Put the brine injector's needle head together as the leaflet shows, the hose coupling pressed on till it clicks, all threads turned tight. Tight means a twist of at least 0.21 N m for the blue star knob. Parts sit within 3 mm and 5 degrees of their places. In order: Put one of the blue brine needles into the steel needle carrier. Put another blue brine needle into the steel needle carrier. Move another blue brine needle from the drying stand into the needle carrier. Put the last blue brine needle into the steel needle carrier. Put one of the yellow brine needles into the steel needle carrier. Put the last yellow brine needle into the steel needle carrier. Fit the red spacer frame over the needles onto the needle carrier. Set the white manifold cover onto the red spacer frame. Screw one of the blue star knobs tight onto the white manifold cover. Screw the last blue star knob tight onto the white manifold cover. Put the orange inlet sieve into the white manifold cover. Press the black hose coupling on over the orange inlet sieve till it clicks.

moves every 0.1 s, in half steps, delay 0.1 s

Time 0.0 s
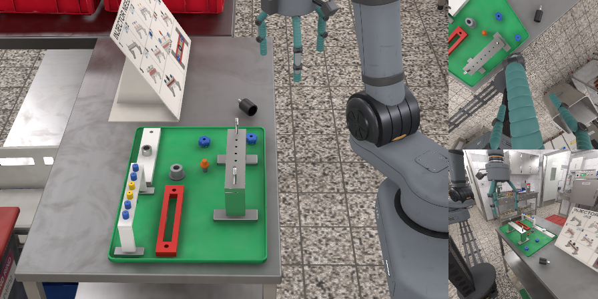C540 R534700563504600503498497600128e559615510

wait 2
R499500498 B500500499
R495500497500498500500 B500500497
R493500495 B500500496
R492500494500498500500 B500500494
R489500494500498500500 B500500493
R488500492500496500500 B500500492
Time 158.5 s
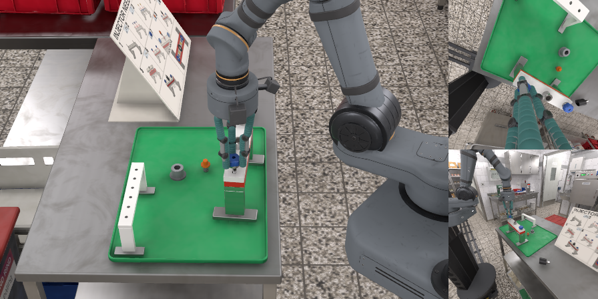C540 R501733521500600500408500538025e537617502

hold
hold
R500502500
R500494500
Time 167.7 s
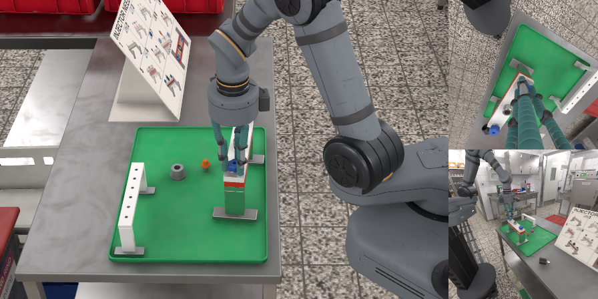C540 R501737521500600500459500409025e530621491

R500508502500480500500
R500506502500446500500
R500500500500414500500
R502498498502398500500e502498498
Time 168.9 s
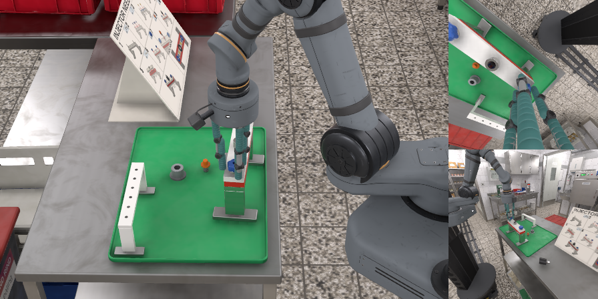C540 R501737521500600500600500495037e531619495

R500500500500396500500
R500500500500394498500
R498500500500394498500
R498500500500396500500
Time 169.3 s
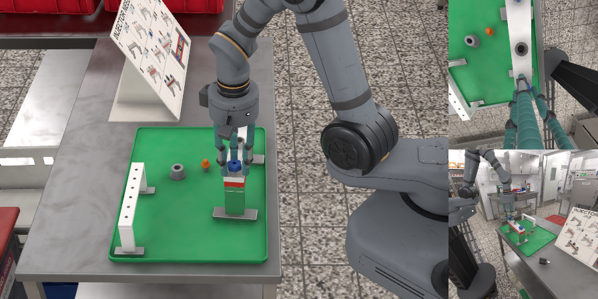C540 R501737521500600501574499567037e532619497

R500500500500396500500
R502500500500396500500
R500500500500396498500
R500500500500396498500
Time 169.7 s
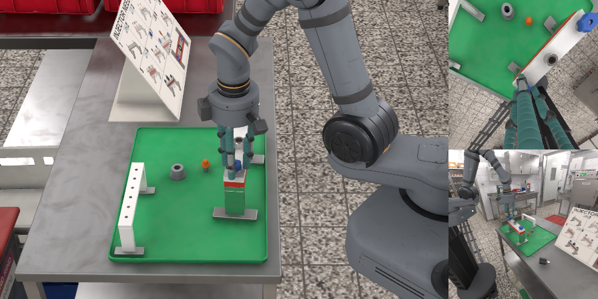C540 R501737521500600501505499600037e533618499

R498500500500394500500
R500500500500394500500
R500500500500396500500
R500500500500396498500e501500504
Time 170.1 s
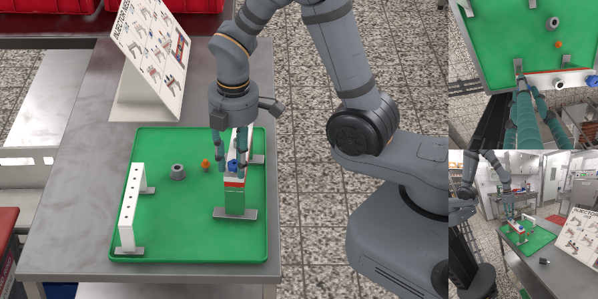C540 R501737521500600500433500574037e534618502

R500500500500396498500
R498500498500396500500
R500500500500400500481
R502500502500424500500
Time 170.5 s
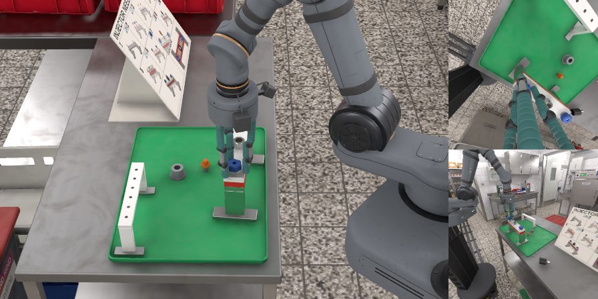C540 R501737521500600500400500506035e535618504

R500500500500454500500
R498500498500498500500
R498500500500540500500
R498500500500574500500
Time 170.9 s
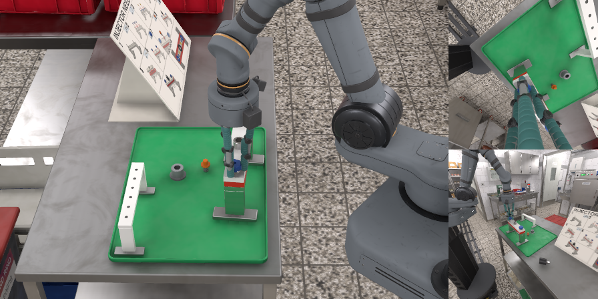C540 R501737521500600500400500500025e535618504

R498500500500596502500
R498500500500604502490
R498500500500604502500
R498500500500604502500
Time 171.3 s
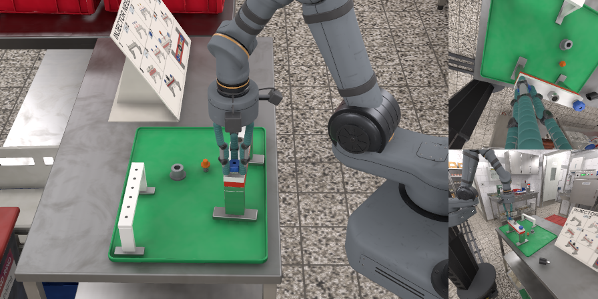C540 R501737521500600500426500567025e534618502

R498500500500604502500
R498500500500604502500
R500500500500604502500
R500500500500604502500
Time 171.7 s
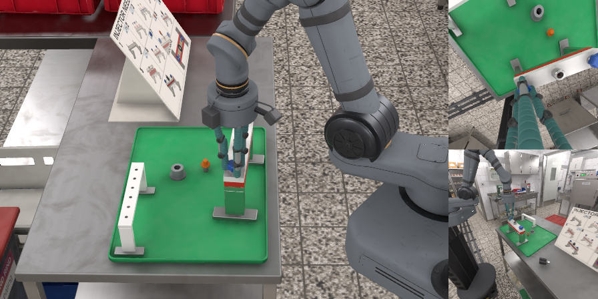C540 R501737521501600500494500600025e533618500

R500500500499604504500
R500500500499604504500
R500500500500604502500
R500500500500604502500
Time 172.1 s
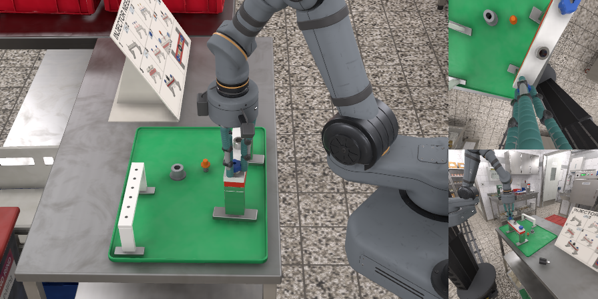C540 R501737521501600500566499575025e532619498

R500500500500604502500
R500500500500604502500
R500500500500604502500
R500500500502604502500
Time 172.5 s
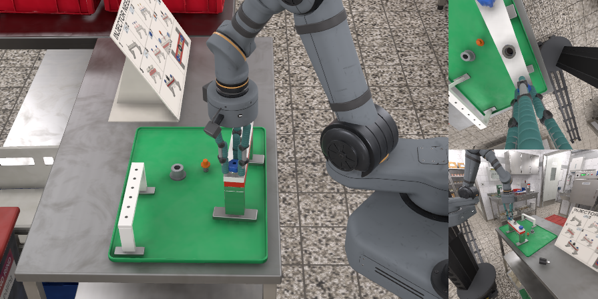C540 R501737521501600500600499507025e531619496

R500500500502604502500
R500500500502604502500
R500500502502604502500
R500500502502604502500
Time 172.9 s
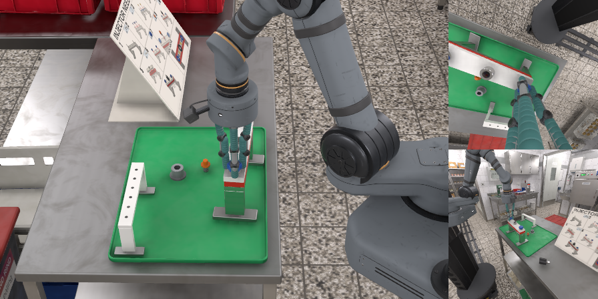C540 R501737521501600500576499435025e530620494

R500500502502604502500
R500500500502604502500
R500500500502602502500
R500500500502604502500
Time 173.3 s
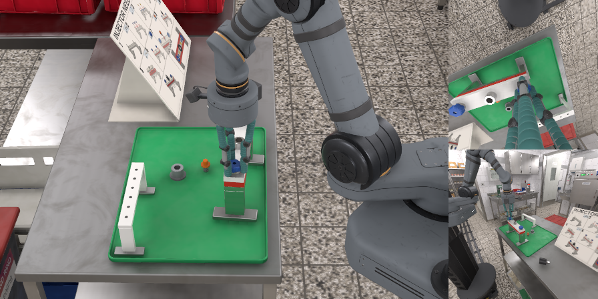C540 R501737521501600500509500400025e530621492

R502500502502604502500
R502500502502604502500
R502500502502598502500
R502500500502562502500
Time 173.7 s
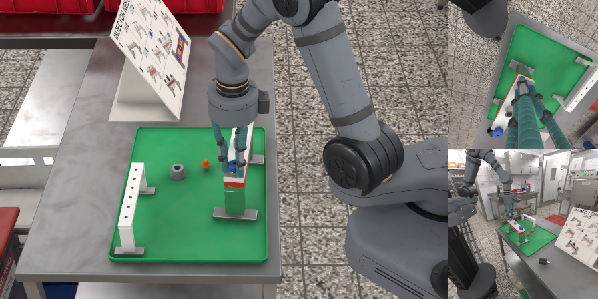C540 R501738521500600500437500422025e530622491

hold
hold
hold
R502500502500492500512
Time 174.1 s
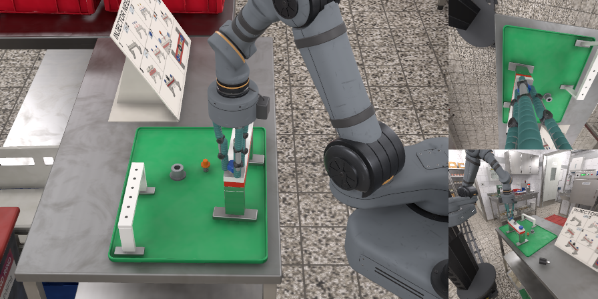C540 R501738521500600500430500428025e530622490

R502500502502478500500
R502500500502444500500
R500500498500412500500
R498500500500398500500
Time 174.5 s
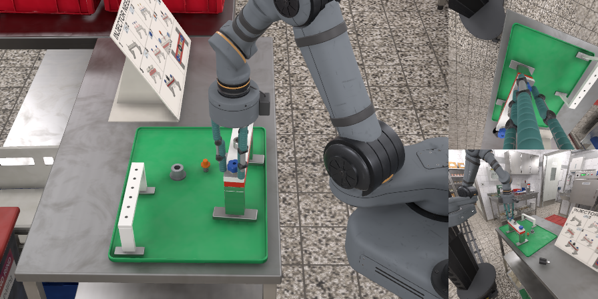C540 R501737521500600500462500407037e530621491

R498500502500394500500
R500500500500394500500
R500500498500396500500
R500500500500396500500
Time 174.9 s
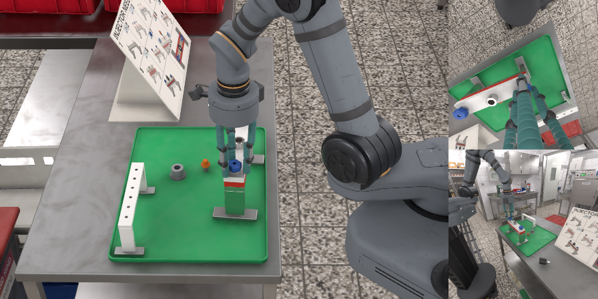C540 R501738521500600500539500408037e530620493

R500500502502394500500e500500500
R500500500500396498500
R500500498500396498500
R500500500500396500500
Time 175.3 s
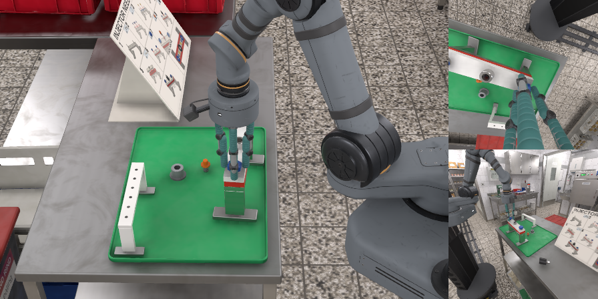C540 R501737521500600500592500462037e530620494

R500500502500394500500
R500500500500394500500
R500500498500396500500
R498500500500396500500
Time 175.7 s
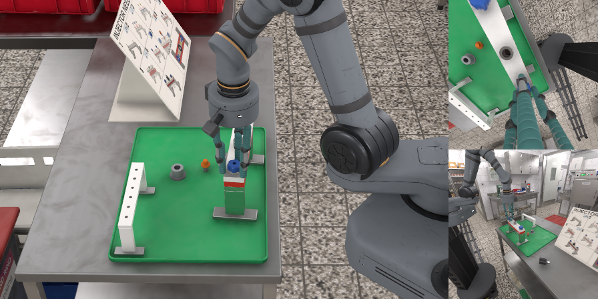C540 R501737521500600500592500539037e531619496

R500500500500396498500
R500500500500396498500
R500500500500394500500
R500500500500394500500
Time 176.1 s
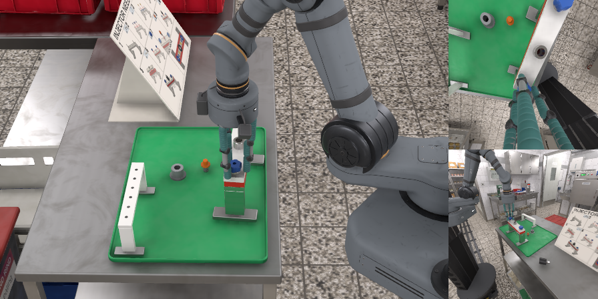C540 R501737521500600500538500593037e532618498

R500500500500396500500
R498500500500396500500
R500500500500396500500
R500500500500396498500
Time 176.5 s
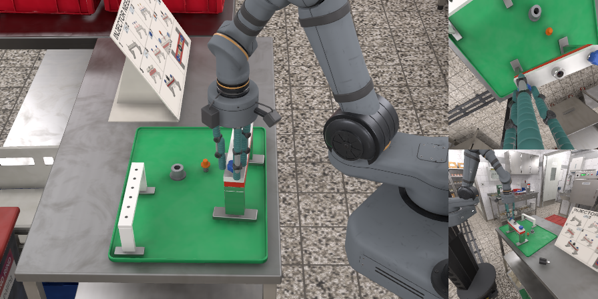C540 R501737521500600500462500592037e533618501

R500500500500396498500
R500502500500396500500
R500502500500400500481
R500500500500422500500
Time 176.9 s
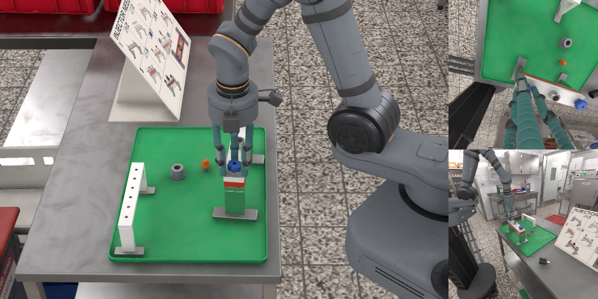C540 R501738521500600500408500540036e534618503

R500498500500454500500
R500500500500500500500
R498500500500540500500
R498500500500574500500
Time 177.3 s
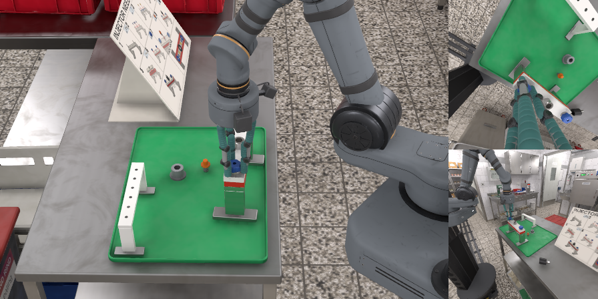C540 R501738521500600500406500534025e534618504

R498500500500596502500
R498500500500604502490
R498500500500606502500
R500500500500606502500
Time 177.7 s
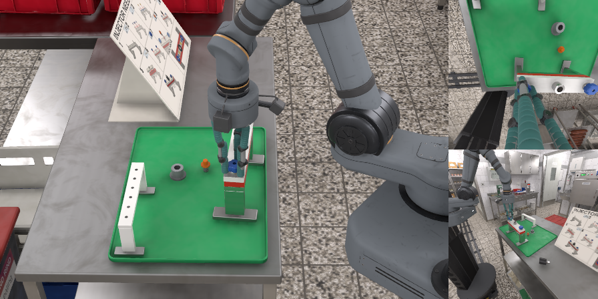C540 R501738521500600500454500589025e533618501

R500500500500606502500
R500500500500606502500
R500500500500606502500
R500500500500606502500
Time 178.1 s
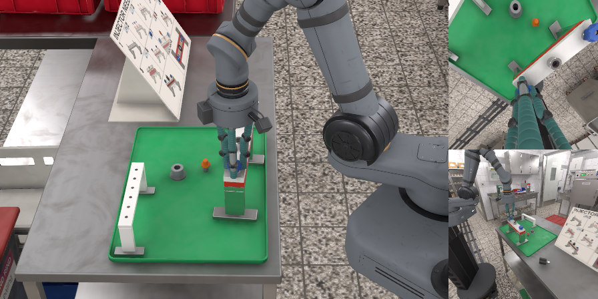C540 R501738521501600500531499595025e532618499

R500500500499604504500e497504483
R500500500499604504500
R500500500502606502500
R500500500500606502500
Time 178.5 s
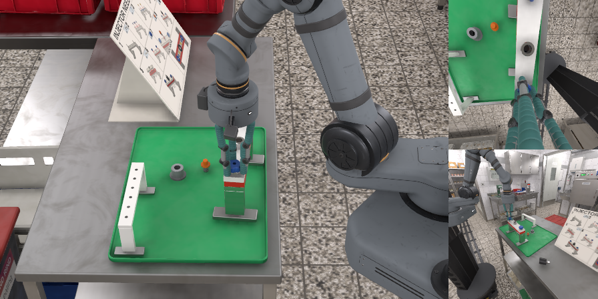C540 R501738521501600500589499546025e531619496

R500500500500606502500
R500500500502604502500
R500500500502604502500
R500500500500604502500
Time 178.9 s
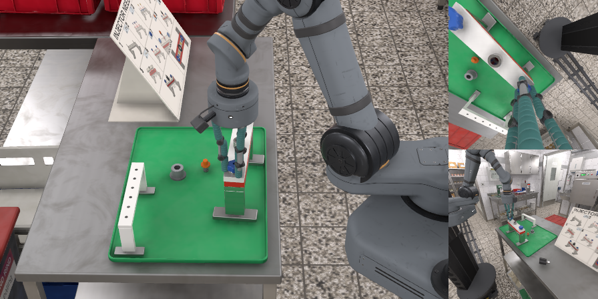C540 R501738521501600500595499470025e530620494

R500500500500606502500
R500500500502606502500
R500500500502606502500
R500500500500606502500
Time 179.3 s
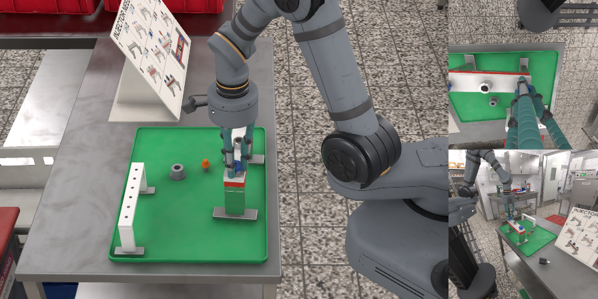C540 R501738521501600500546500411025e530621493

R500500502500606502500
R500500502500604502500
R500500500502606502500
R500500500502606502500
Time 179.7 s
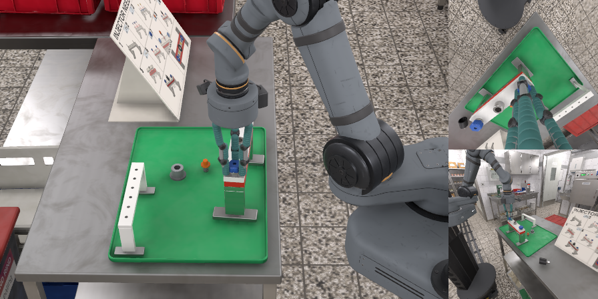C540 R501738521501600500470500405025e530622491

R502500500502598502500
R502500502500560502500
R502500502500522502500
hold
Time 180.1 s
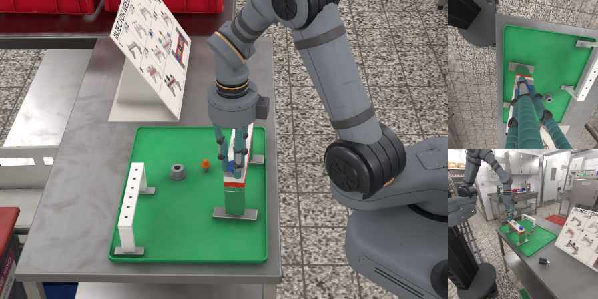C540 R501738521501600500430500429025e530623490

hold
R502500500502492502512
R502500500502478502500
R500500502500444500500
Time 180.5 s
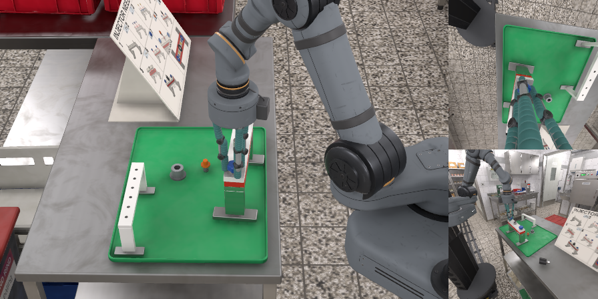C540 R501738521500600500435500424030e530622490

R498500500500412500500
R498500500500398500500
R500500500500396500500
R500500500500396498500
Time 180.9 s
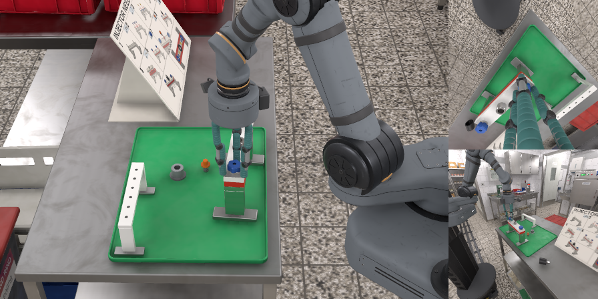C540 R501738521500600500500500400037e530621492

R500500500502396498500
R500500500500394500500
R500500500500394500500
R500500500500396500500
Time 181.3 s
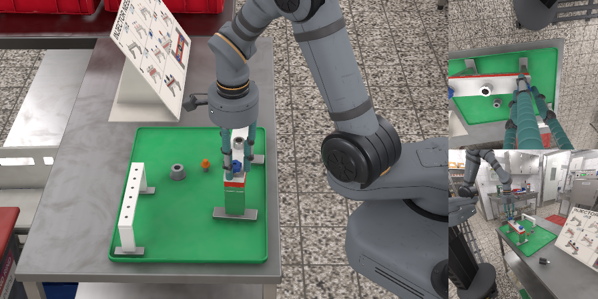C540 R501738521500600501570500429037e530620493

R500500500500396500500
R500500500500396500500
R500500500500396498500
R500500500500394498500
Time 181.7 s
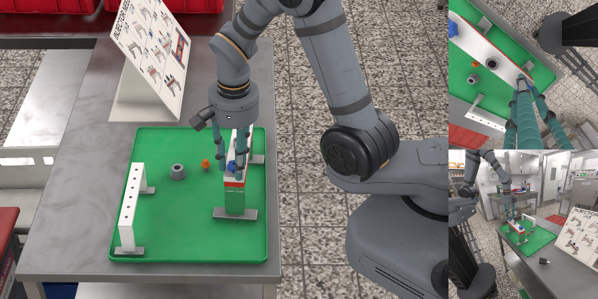C540 R501738521500600501600500499037e531619495

R500500500500394500500
R500500500500396500500
R500500500500396500500
R500500500500396498500
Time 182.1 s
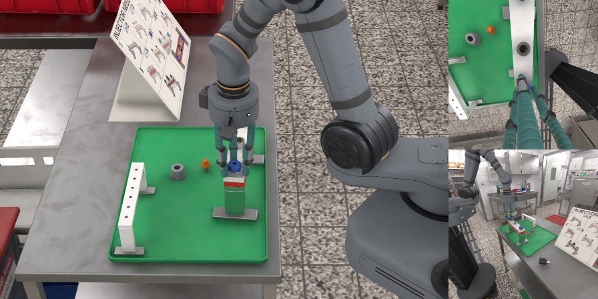C540 R501738521500600500571500570037e532619498

R500500500500396498500
R498500500500396500500e501500506
R500500500500396500500
R500500500500396498500
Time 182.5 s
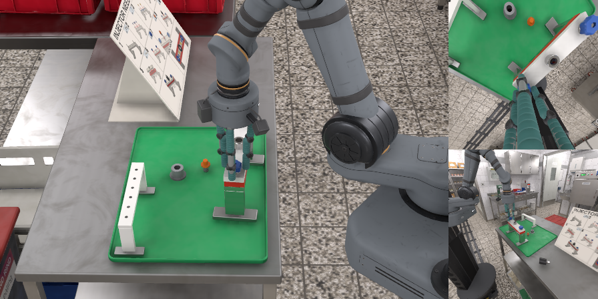C540 R501738521500600500501500600037e532618499

R500500500500396498500
R500500500500394500500
R500500500500394500500
R500500500500396500500
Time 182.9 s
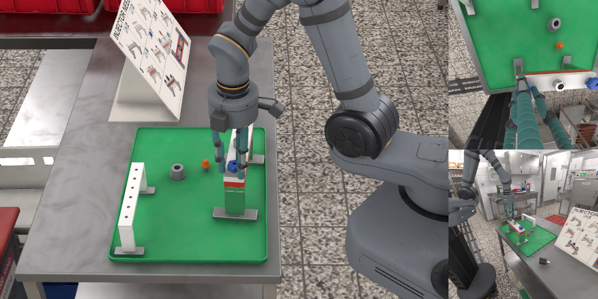C540 R501738521500600500430500571037e534618502

R500500500500400500481
R500500500500424500500
R500500500500456500500
R498500500500500500500
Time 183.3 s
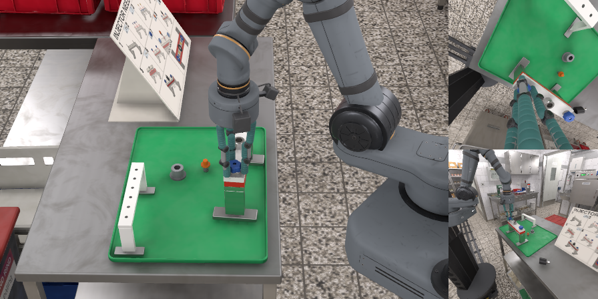C540 R501738521500600500403500523026e535618504

R498500500500540500500
R498500500500574500500
R498500500500596500500
R498500500500604500490
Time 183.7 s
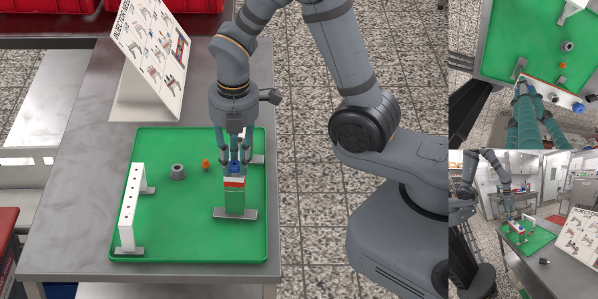C540 R501738521500600500424500565025e534618502

R498500500500604502500
R498500500500604502500
R500500500498606502500
R500500500500606502500
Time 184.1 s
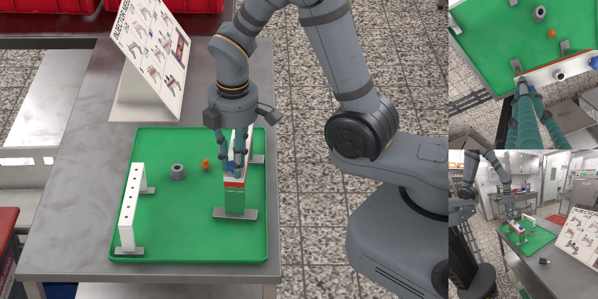C540 R501738521501600500493500600025e532618500

R500500500500604502500
R500500500500606502500
R500500500500606502500
R500500500499604504500
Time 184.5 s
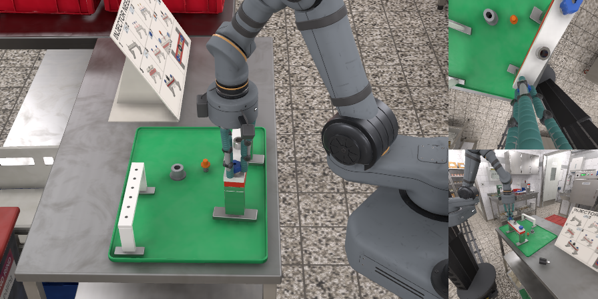C540 R501738521501600500565499576025e531619498

R500500500499604504500
R500500500500606502500
R500500500500606502500
R500500500500606502500
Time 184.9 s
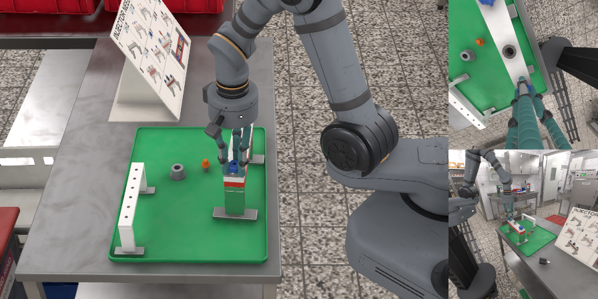C540 R501738521501600500600499507025e531619496

R500500500500604502500
R500500500502604502500e499506484
R500500500502604502500
R500500500502606502500
